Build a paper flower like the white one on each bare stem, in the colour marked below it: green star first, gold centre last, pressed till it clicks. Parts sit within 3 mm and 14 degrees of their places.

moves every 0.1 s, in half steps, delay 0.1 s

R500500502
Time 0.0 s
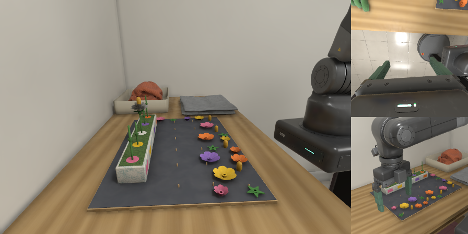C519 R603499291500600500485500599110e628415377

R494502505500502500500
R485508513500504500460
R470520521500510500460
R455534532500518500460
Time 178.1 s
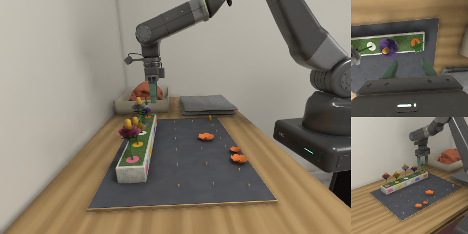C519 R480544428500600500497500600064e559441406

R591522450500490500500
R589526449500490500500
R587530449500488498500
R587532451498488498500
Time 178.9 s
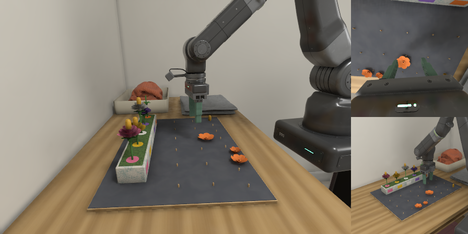C519 R518558406500600500481500598064e576428395

R534536483
R510522495
R502510500
hold
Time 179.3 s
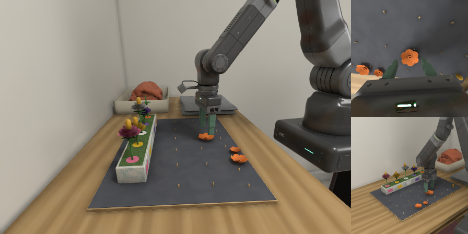C519 R525566402500600500476500597064e574429392

R502500500
hold
hold
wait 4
R502512500
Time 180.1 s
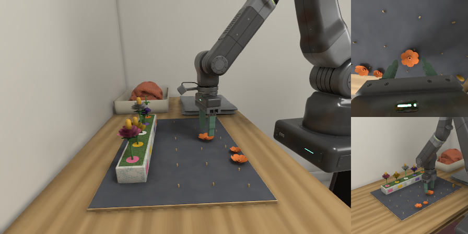C519 R525567402500600500477500597064e573430392

R502526502
R500528502500498500500
R500522500
R502512500
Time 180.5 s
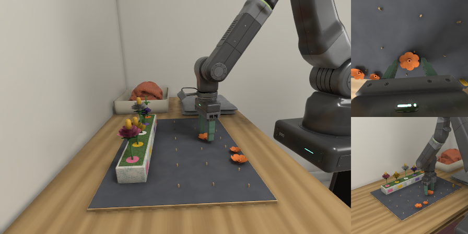C519 R525572402500600500476500597064e570432392

hold
hold
R502498500500500500497
hold
hold
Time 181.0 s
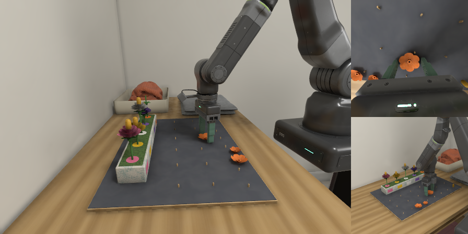C519 R525573402500600500476500597064e568433392

R502500500500500500497
hold
R502498500500500500497
hold
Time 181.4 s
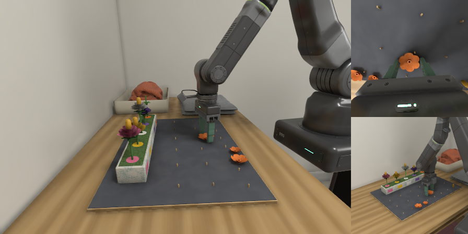C519 R525573402500600500476500597057e568433392

hold
R502496500
R502486500
R500472502
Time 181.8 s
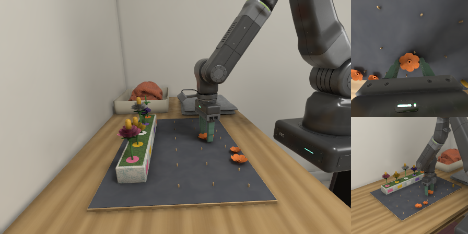C519 R525572402500600500476500597055e569433392

R487452509500498500500
R472436520500494500500
R453432534500490500500
R440434543500488500500
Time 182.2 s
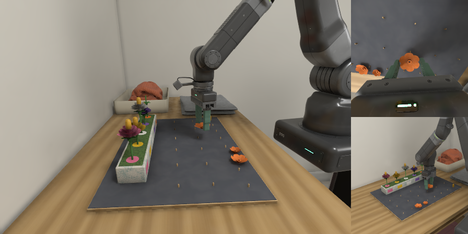C519 R521561405500600500473500596055e574429394

R432438546500488500500
R428442548500488500500
R425448550500490500500
R425452550500490502500
